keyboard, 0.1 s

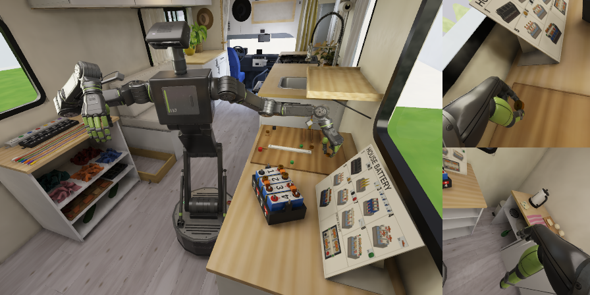R -446 343 659, -1 100 0, 32 0 -95, 96, tips 15 -12 123, 21 106 124, 4 106 125, -13 107 122, -28 104 102. L 515 645 842, 1 100 0, -46 0 89, 9, tips 15 -30 124, 15 -63 125, 6 -44 63, -10 -42 56, -22 -41 51. Base. Camera 726, -4 56 83, 100 7 0

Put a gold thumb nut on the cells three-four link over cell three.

L> a10 r6 s9 e4 x9 ring 0 -1 -1
